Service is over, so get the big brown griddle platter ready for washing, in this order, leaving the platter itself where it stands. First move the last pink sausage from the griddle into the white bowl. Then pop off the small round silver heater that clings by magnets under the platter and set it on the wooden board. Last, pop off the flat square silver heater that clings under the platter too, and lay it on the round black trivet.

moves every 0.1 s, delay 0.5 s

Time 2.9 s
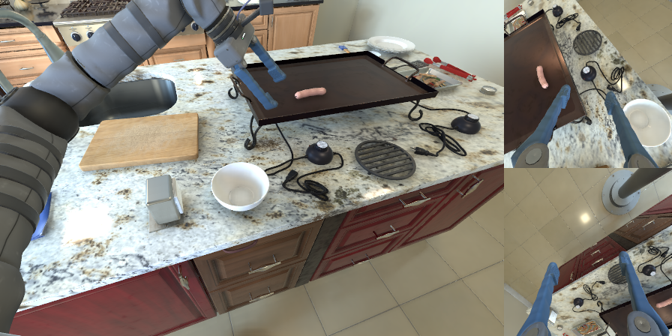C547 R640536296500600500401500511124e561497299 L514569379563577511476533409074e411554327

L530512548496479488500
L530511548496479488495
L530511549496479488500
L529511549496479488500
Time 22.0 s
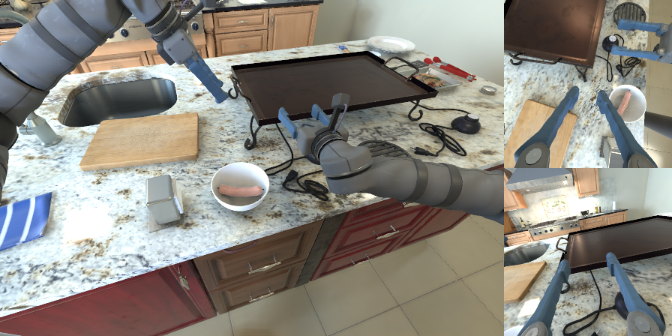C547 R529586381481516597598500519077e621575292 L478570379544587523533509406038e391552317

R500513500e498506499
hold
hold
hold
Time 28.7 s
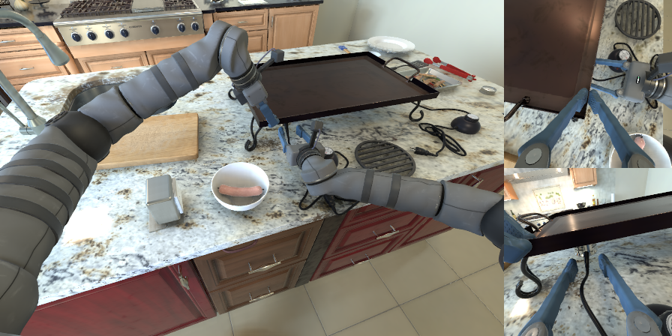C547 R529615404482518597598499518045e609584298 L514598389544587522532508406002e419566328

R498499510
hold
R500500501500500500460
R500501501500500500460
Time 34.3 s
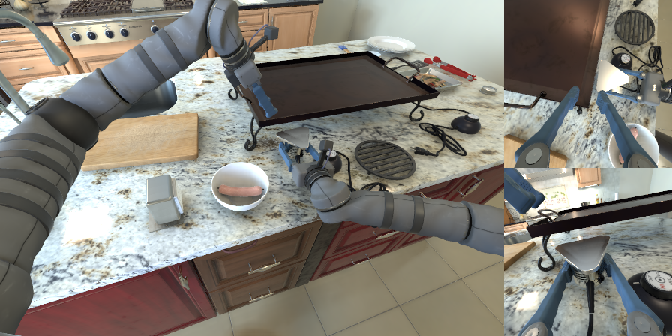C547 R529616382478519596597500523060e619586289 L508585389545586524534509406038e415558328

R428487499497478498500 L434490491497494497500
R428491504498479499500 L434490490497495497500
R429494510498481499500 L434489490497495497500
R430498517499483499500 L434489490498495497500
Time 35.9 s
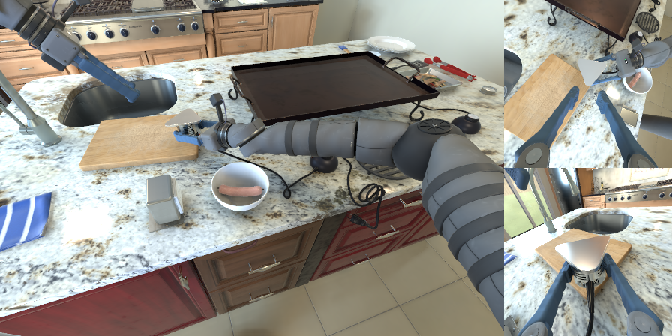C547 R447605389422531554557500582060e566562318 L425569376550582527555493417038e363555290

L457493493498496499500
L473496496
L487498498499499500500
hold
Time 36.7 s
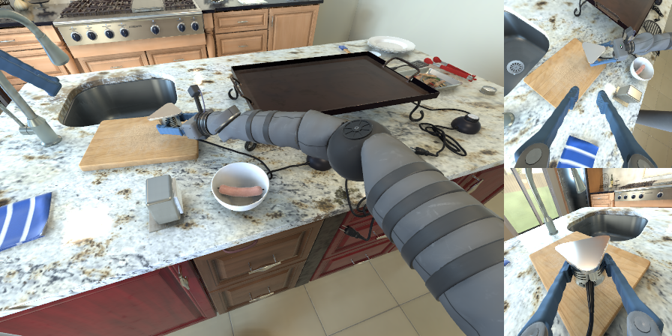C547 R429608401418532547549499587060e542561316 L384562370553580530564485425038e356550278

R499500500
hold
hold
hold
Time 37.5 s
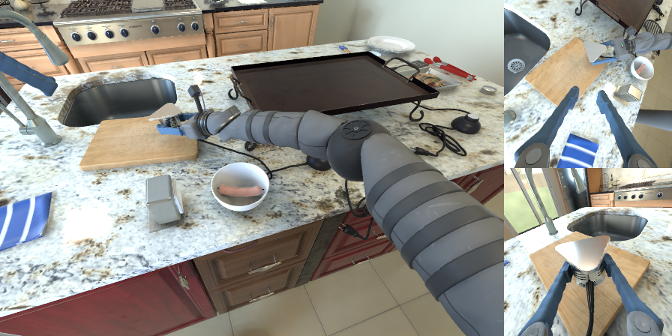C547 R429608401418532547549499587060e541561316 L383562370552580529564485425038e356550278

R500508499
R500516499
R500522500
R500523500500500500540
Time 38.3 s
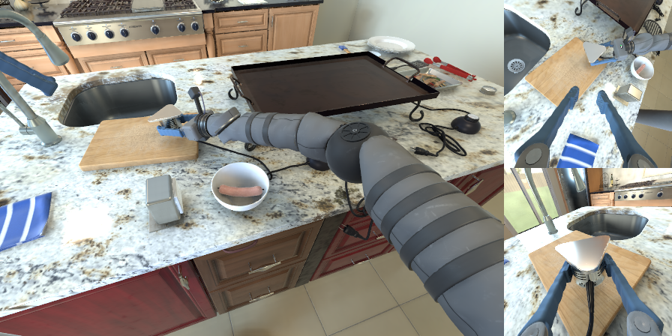C547 R429610401418533547549499587060e541563316 L383562370552580529564485425038e356550278

hold
hold
hold
hold
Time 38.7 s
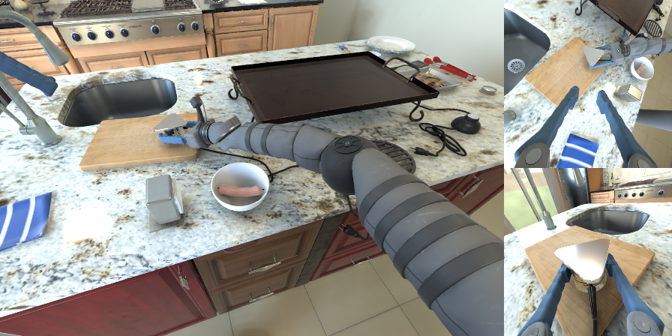C547 R429616401418532547549499587078e540568315 L383562370552580529564485425038e356550278

hold
R510498494
R521494488
R535489481
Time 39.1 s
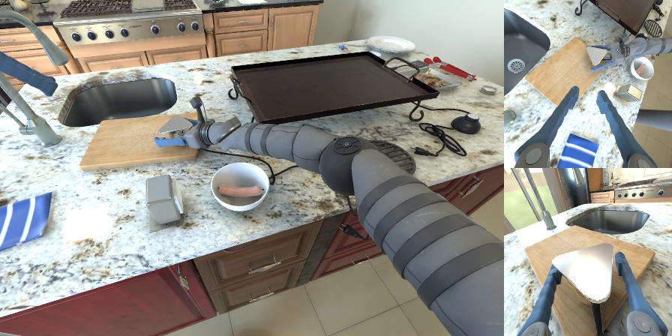C547 R429616401418532547549499587110e540569315 L383562370552580529564485425038e356550278

R542483476
R544474473
R544463474500500500497
R545457476500503500500
R548457477500506500488
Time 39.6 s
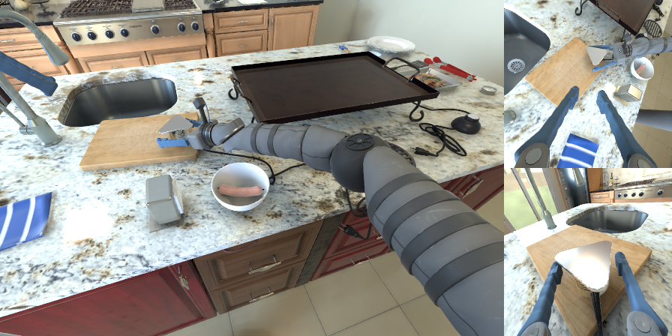C547 R433615399418532547550499587110e544568316 L383562370553580529564485425038e357550278

R554468478500512500500e561483487
R560480479500518501480e560500483
R564491479500522501500e556514481
R566496480500524501490e550518480 L502500500
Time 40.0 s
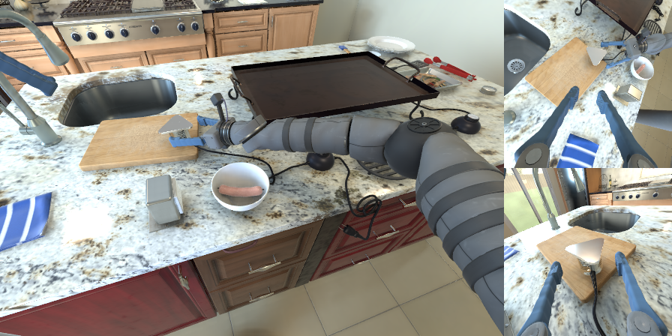C547 R448606391418532548550499586110e566561318 L383562370553580529564485425038e356550278

R567498481500524500500e545518479 L511502502501501501500
R568498483500524500491e540517479 L523504503501502501500
R570499486501524500500e537516478 L540507506501503502500
R572500490501523501500 L553510507501504502500
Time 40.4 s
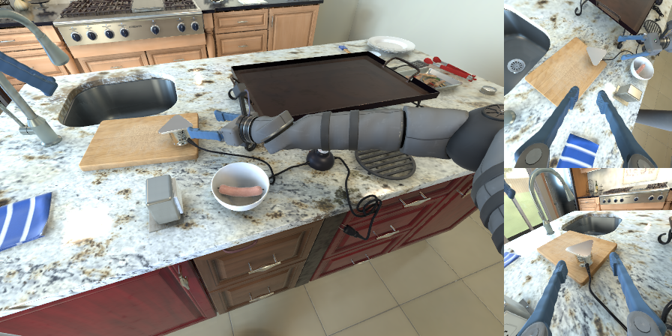C547 R466596383426532559563499578089e586554315 L383562370553580529564485425038e356550278

R573501496501520501500 L562511508502505503500
R574502501501518501500 L565512509502506503500
R574503507501515500500 L566511509503506503500
R573503511502513500497 L566511509502506503500
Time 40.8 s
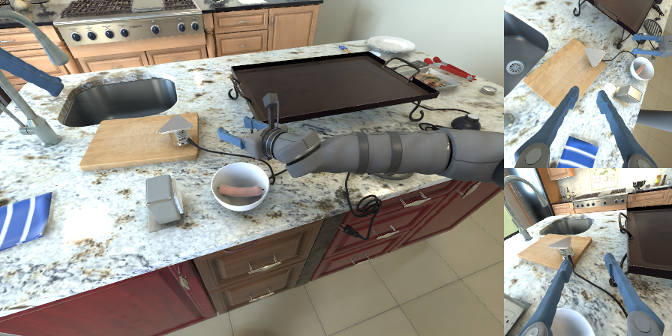C547 R488595377445531577581499558070e602559308 L388562370552580529564486424038e357551278

R572503515502511500500 L566511509503505502500
R570504518502509500500e532496468 L566511509502505502500
R570504520502508500500 L566512509502505502500
R570504520502508500500 L566512508502506503500
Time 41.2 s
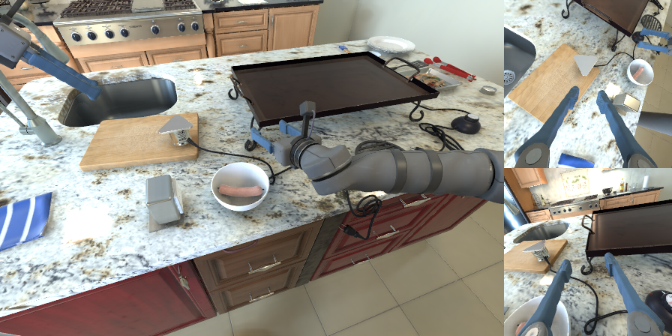C547 R512595376463530588592500539070e615563300 L408566373551582528560490420038e359553283

R570504519502508501500 L567512508503506503500
R570505519502508501500 L566511509503506503500
R569506519502508501500 L566511509503505503500
R569507518502507500500 L566511509502505503500
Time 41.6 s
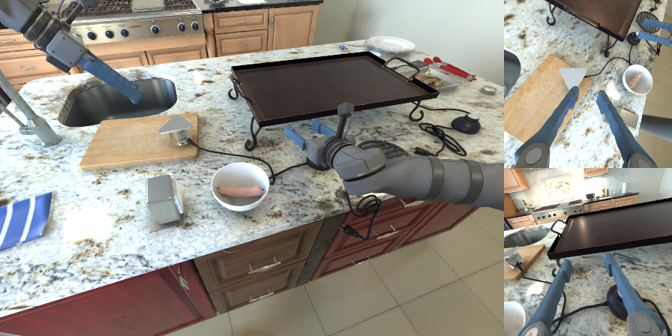C547 R535596381474528592596499527067e626564289 L429570377550582527555494417038e364555291

R569509517503507500500 L566512509502505503500
R570511516504508500500 L566511509502506503500e543505532
R570513515504508500500 L566511509503506503500
R569515514504508500500e507508484 L566511509503506502500
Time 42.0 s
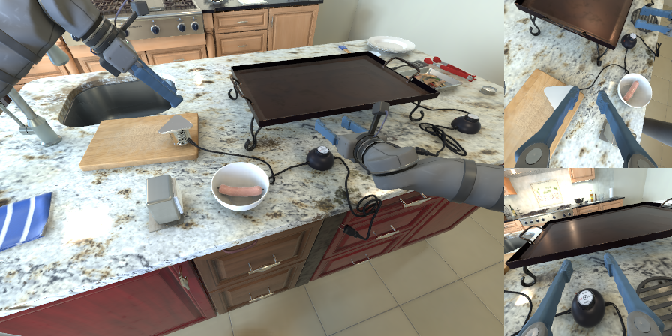C547 R556597387481526595598500520067e635563279 L449573379549583526550498413038e373557303

R569516513505508500500e505510486 L566511509503505502500
R568519512506508500500e503513488 L566512508503505503500
R568521511506508500500 L566511508503505503500
R567521510506508500500 L564511508502505503500
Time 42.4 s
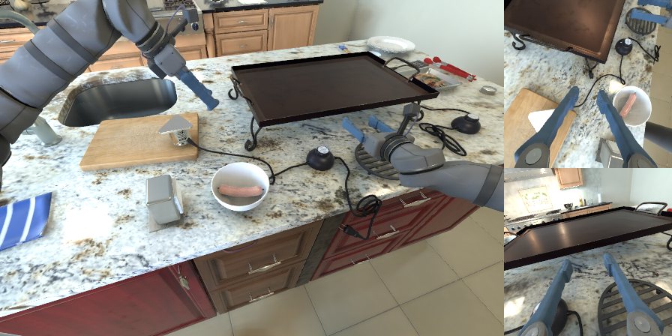C547 R581600394490522597599499510067e640564270 L473578383547585524544502410038e386558314

R558518508505507500500 L555509508502504502500
R546515506504506500500 L543508506502503502500
R528509504 L527505503
R513505502
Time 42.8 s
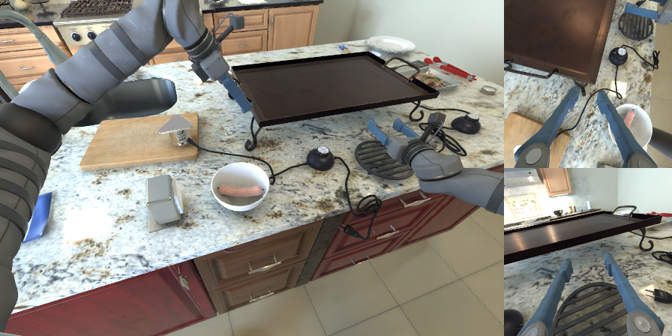C547 R601605398497518598600499503067e642568265 L493581386546586524539505408038e402559323

R504502501501501500500
hold
hold
hold
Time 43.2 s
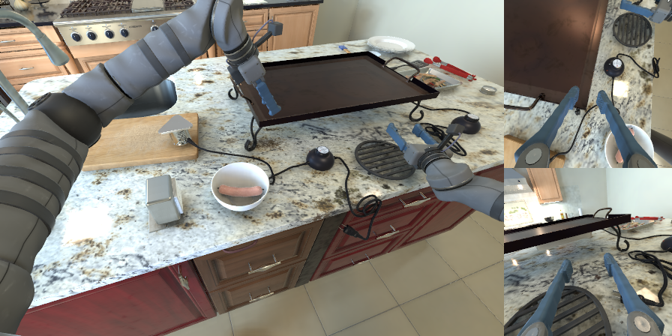C547 R622612402506511599600500494067e642573263 L513585389544587523533508406038e418557329

R499499507500500497500 L498508500
R498500516499499493500 L497516500
R497500528499499487500 L495524500
R495501538499498483500 L495527500
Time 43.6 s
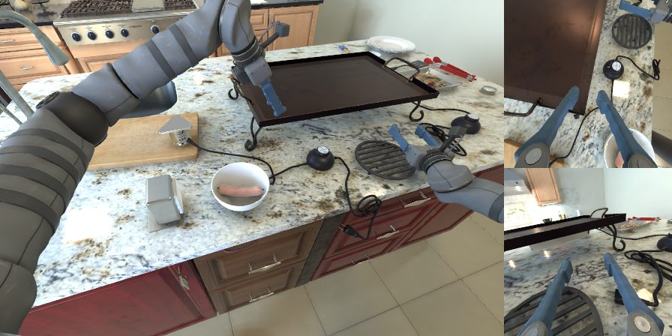C547 R625613402507510599600500493067e641575263 L515585389544587524533509406038e421557330

R495501546499498481500 L495527500
R495500550499499482500 L496526500500501500462
R496501548499499486500 L497518500
R498500544499500490500e468502540
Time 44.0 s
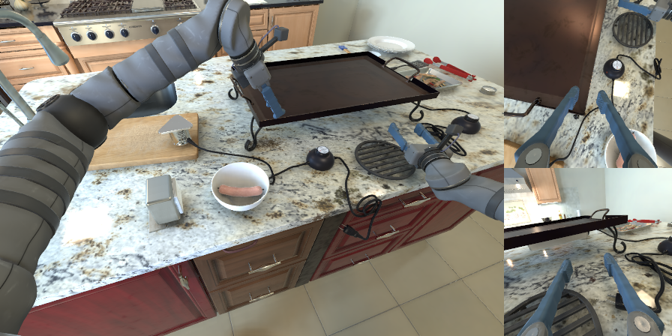C547 R624613405507510599600495494067e641575265 L514588389544587524533509406038e421558329

R500501541499500494500e467503537
R501499540500501496500
R502500539
R502500538
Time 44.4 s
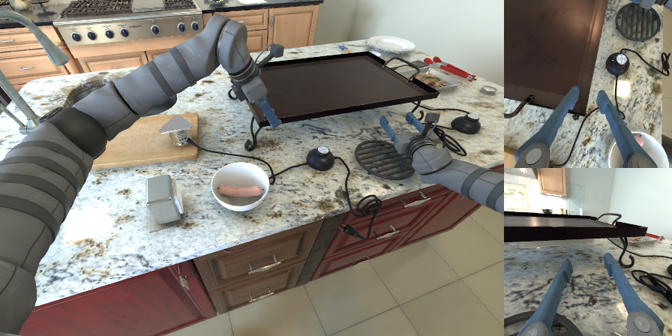C547 R622613420507509599597475496067e633577277 L513596389544587524533509406038e418564328

R502502533 L500503500
R502504528499502500500 L500506500
R502502520 L500508500
hold
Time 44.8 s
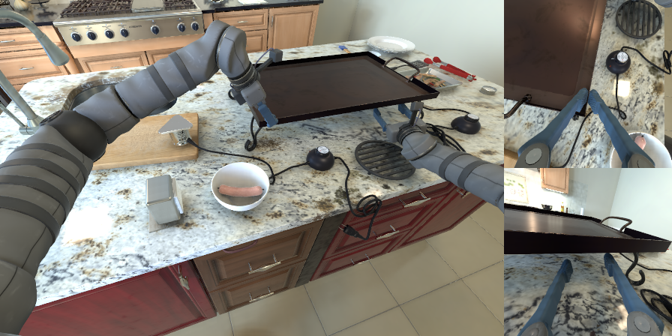C547 R622613434507509599594467496067e622578289 L513598389544587523532509406002e418565328

R501499506
hold
R501501502500500500500
R500500501
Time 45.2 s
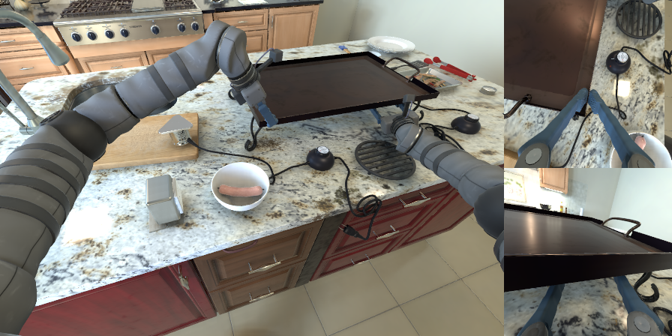C547 R622613445508509599594467495067e607581300 L513598389544587524532509406002e418565328

hold
hold
hold
R495501499500497500500
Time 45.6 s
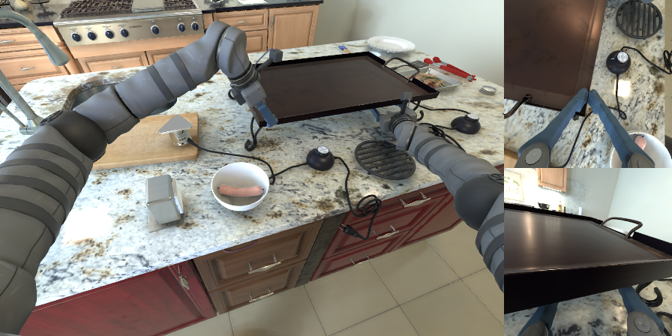C547 R623613447509509599594467495067e600580305 L513598389544587524532509406002e418565328

R490501497500493500500
R485501495500489500500
R481501492500487500500
R477500490500486500500
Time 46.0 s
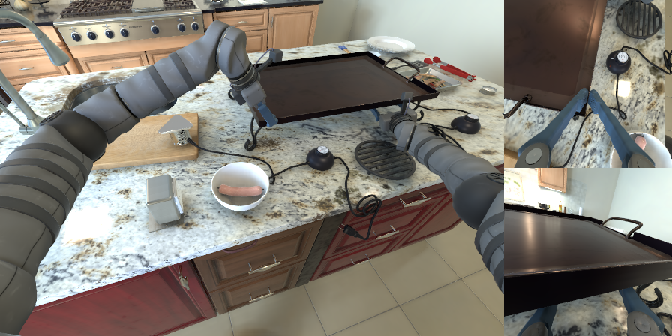C547 R623613447509509599594467495067e600580305 L513598389544587524532509406002e418565328

R471500488500485500500
R468501487501486499500
R465501487501486498500
R463501486502487498508
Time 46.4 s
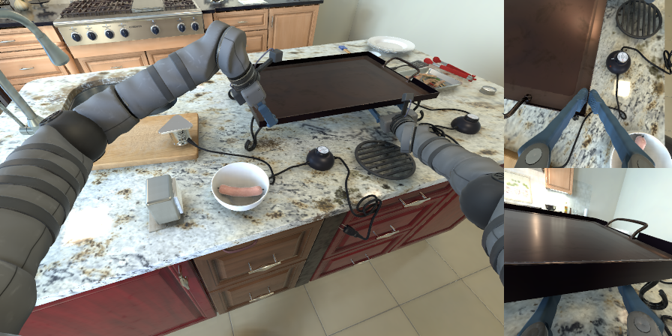C547 R621613446502509600594467501068e602579304 L513598389544587524532509406002e418565328

R463501487502488498500
R467501490502490497500
L505508501
hold
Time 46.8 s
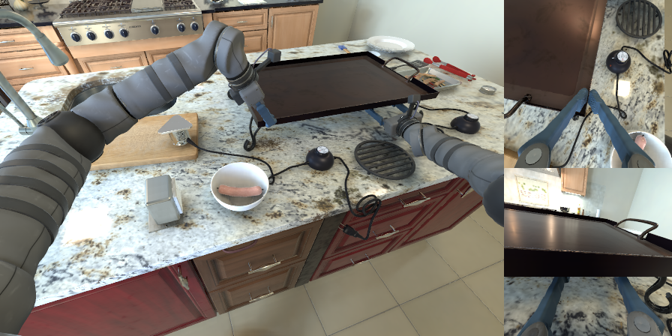C547 R616613442488510599594469515071e608575302 L512598389544586524532509406002e416565328

hold
hold
hold
R486501501 L504508501
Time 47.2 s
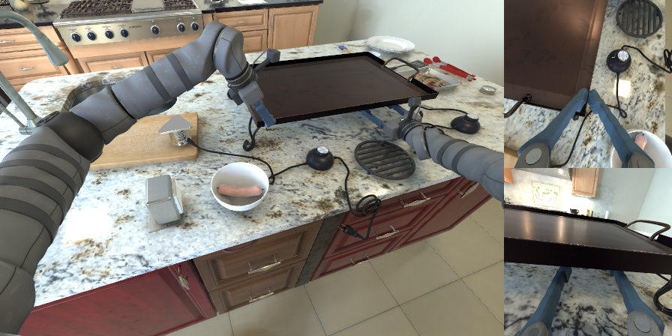C547 R612613438480510597593469523072e613573299 L511598389544587524532509406002e416565328

hold
hold
hold
R493500503501501499500
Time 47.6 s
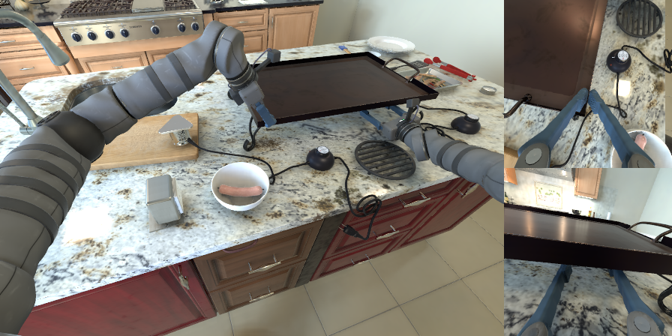C547 R610613437479509597592468523071e614573298 L511598389544587524532509406002e417565328

R498500504500504499500
R505500506500508499500
R511500509500510499500
R513500514500511499500 L504508501
R511502518500510500500 Le504508500
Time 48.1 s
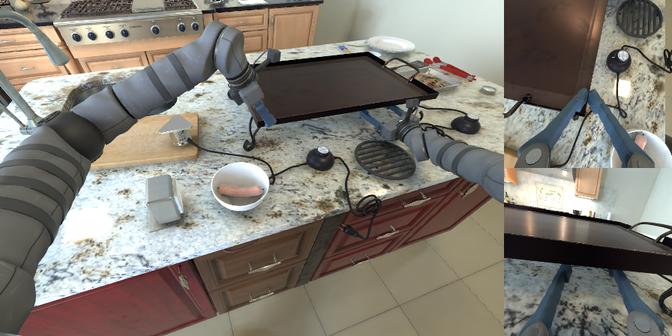C547 R610613437478509597592468524070e614573298 L511598389544587524532509406002e417565328

R504502522500508500500
R500502523500506500500
R494501517500502500500
R488500509500499500500
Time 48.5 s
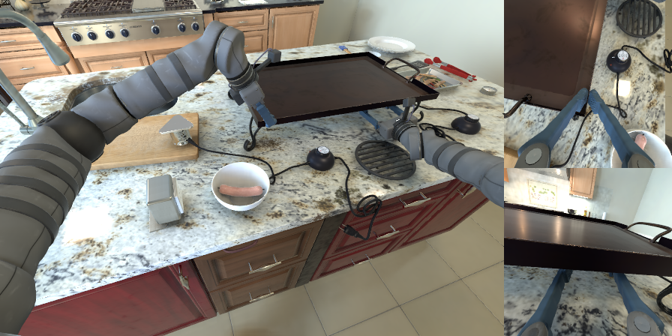C547 R611613439485509599593468517069e614575298 L512598389544587524532509406002e417565328

R483501502500496500500
R481501499500493500500
R479500495500489500500
R474500491500485500500 L505508501
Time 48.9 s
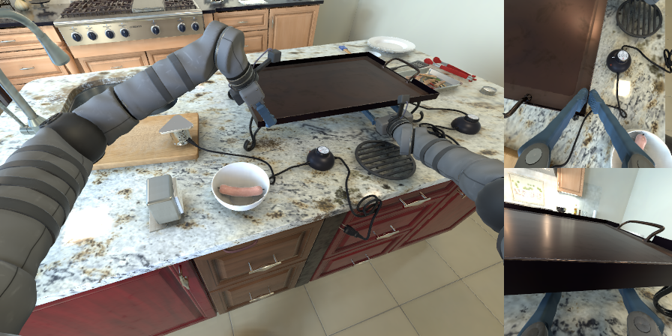C547 R613613444494509599594467508069e605578303 L512598389544587524532509406002e417566328

R470500487501484499500 L505508501
R468501485501485499500
R466501484502488498500
R465501483502491497500
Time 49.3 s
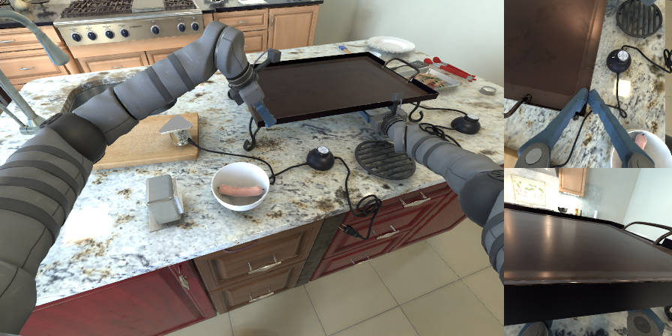C547 R609613447493509599594467509069e602578305 L512598389544587524532509406002e417566328

R464501482502493497500
R464500481503494497506
R463500480503494497500
R462500479503493497500
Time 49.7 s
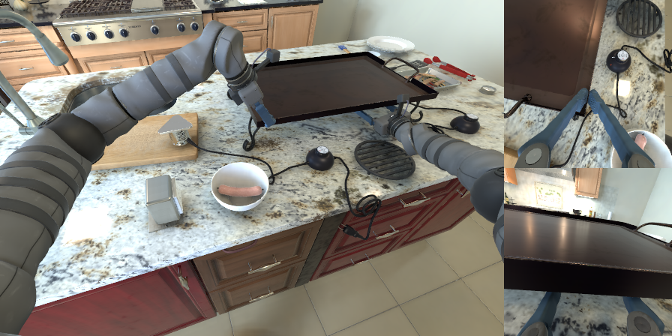C547 R604613443476510597592470526071e605575304 L511598388544587524532509406002e416566328

R461500477503492497500
R460500477503492497500
R459500476503491497500
R458500474503491497500
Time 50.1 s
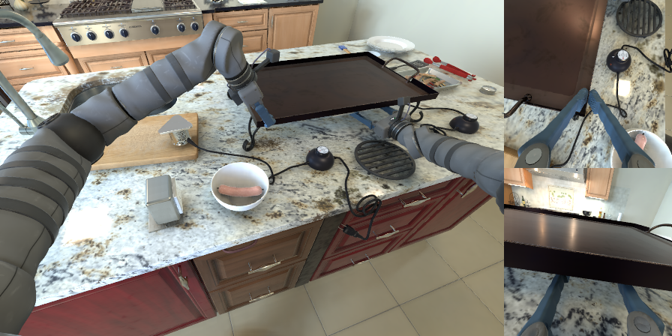C547 R599613437468510594589470533072e611572300 L511598388544587524532509406002e416566328

R458500474503490497500
R457500474503490497500
R458500474503490497500
R459500475503491497500
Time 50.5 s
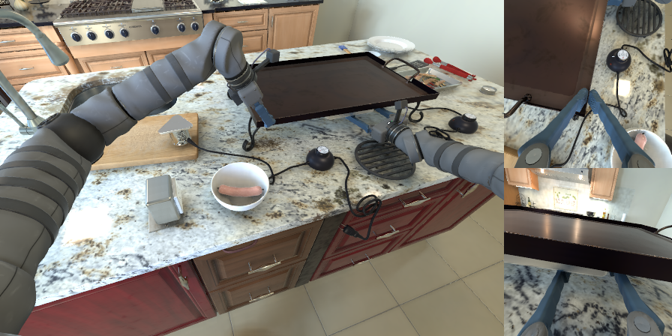C547 R593613432465510593588470536073e618570296 L511598388544587523532509406002e416566328

R464500480
hold
hold
hold
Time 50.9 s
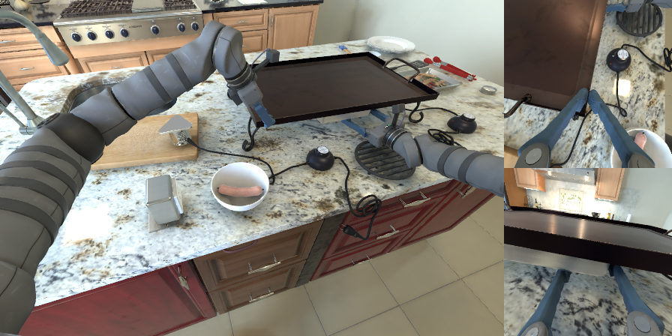C547 R588613427461510592587471540072e622570292 L511598388544587523532509406002e416566327

hold
hold
R486500497 L507508502
hold
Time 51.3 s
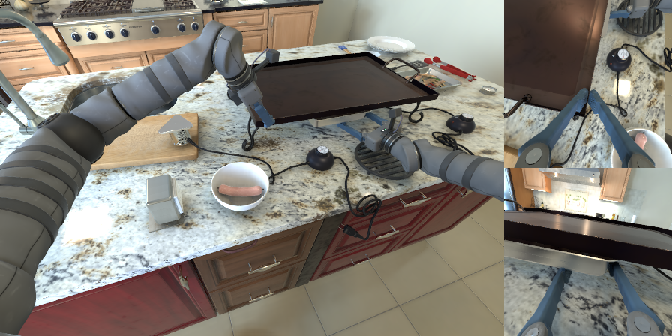C547 R582613421458510590585470543071e625571289 L511598388544587523532509406002e416566328

hold
R484499494501496499500
R480499489501495499500
R475499484502494499500
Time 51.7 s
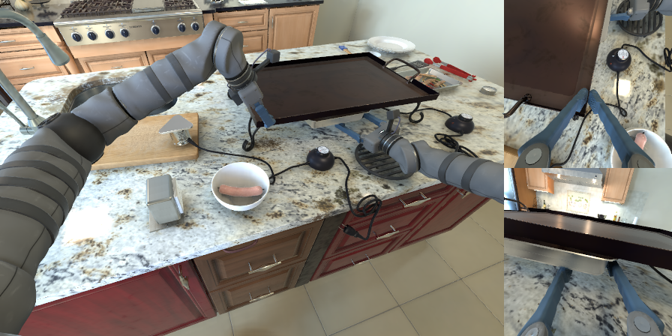C547 R580613420456509589584469544070e626571289 L511598388544587523532509406002e417566328

R472499480502493498500
R469499477503493498500
R467499476503493498500
R466499475503492498500 L508507502
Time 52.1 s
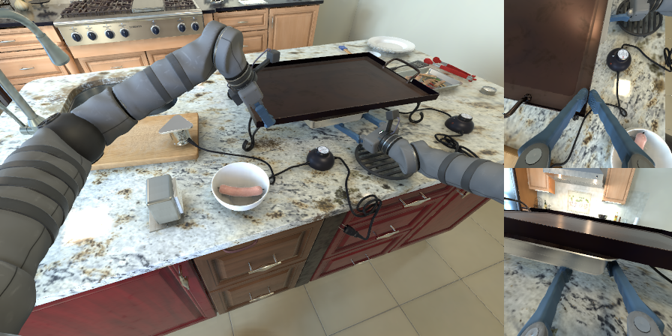C547 R580613420456509589584469545070e626571289 L511598388544587523532509406002e417566328

R465499474503492498500
R464499474503492498500
R465499475503492497500
R469499480
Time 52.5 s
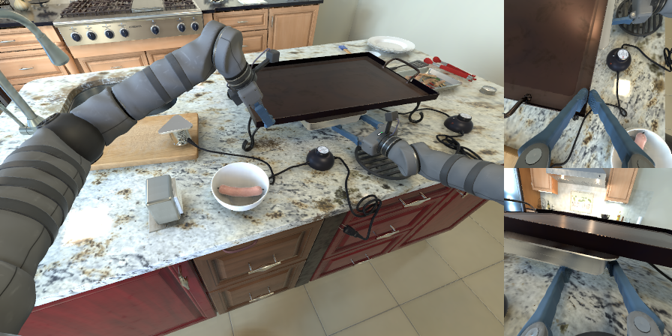C547 R576613416453510588583470547072e627571286 L511598388544587523532509406002e416566327

R474499485
R478499489503494498500
hold
hold
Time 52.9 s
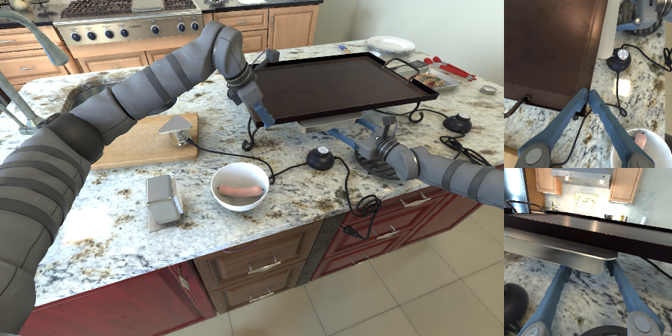C547 R572613412451510587582470550072e630572283 L511598388544587523532509406002e416566327

hold
L507507502
hold
R490499498
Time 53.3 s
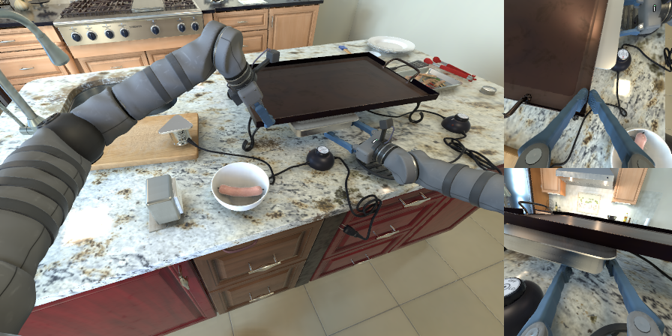C547 R567613407448509585580469552071e631572282 L511598388544587523532509406002e416566328

R492499496
R498499489
R505499479
R514499468
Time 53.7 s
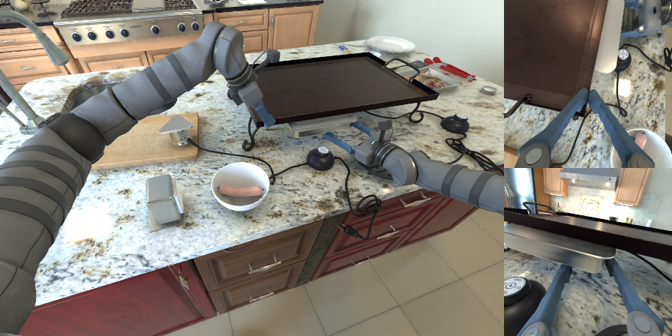C547 R566613406447509584579469553070e631572282 L511598388544587523532509406002e417566328

R520498463503500497490
R521495467506502493500 L507503502
R518491474509504489500 L507500502
R513488481512505486500e513504473
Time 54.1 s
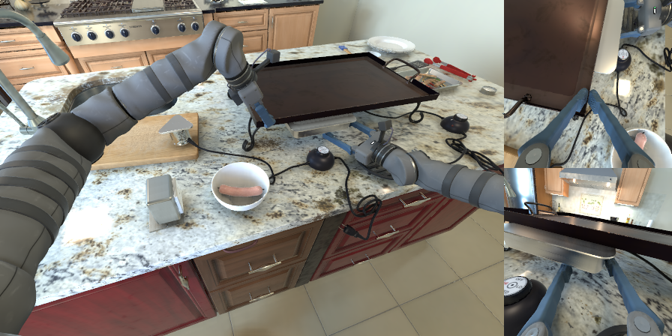C547 R566613406446509584579469553070e631572282 L511598388544587523532509406002e417566328

R511486485513506484500
R509486487514507483482
R506487490513507482486 L506500502
R503492492512506480500
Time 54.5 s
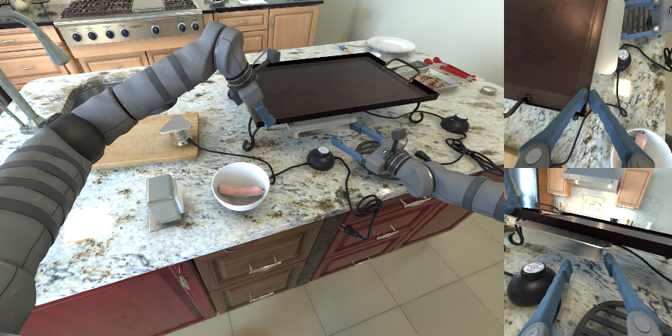C547 R572612395447508584577464553068e638571272 L511598388544587523532509406002e417566328

R500495496511505479508
R497498498510504478500
R495500500509504478512
R494501501508504478500
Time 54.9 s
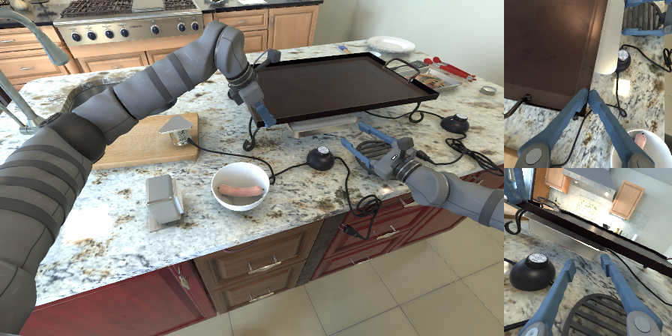C547 R575608389453504588573445541043e642572264 L511598388544587523532509406002e417566328

R494501501508504478504
R494500501508504478500
R494501501508504478504
R494501501508504479500
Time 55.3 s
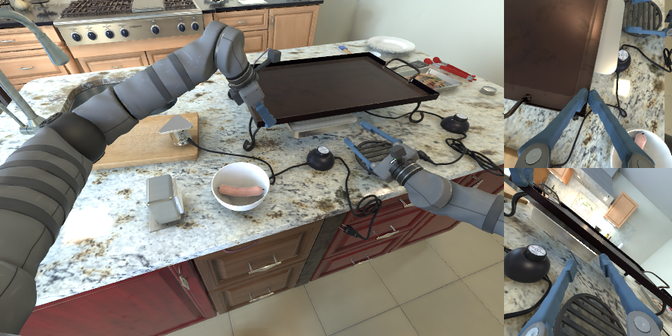C547 R576605387459502591562427530048e643572262 L512598388544587523532509406002e417566328

R494501501508504479504
R494501501508505479500
R493500503508504480500
R493501510507504483500
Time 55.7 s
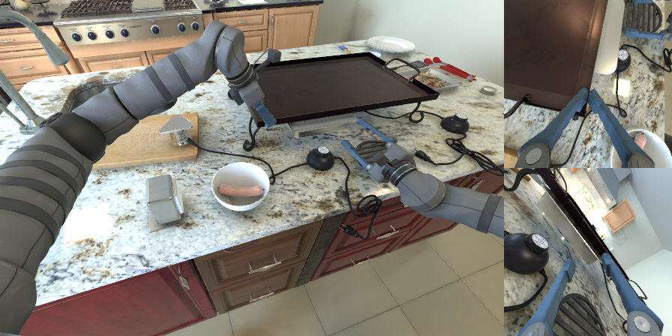C547 R574605387465503594540410518058e642570264 L512598388544587523532509406002e418566328

R493500518505502487500e489498521
R492500525
R493500528501501497503
R493501528
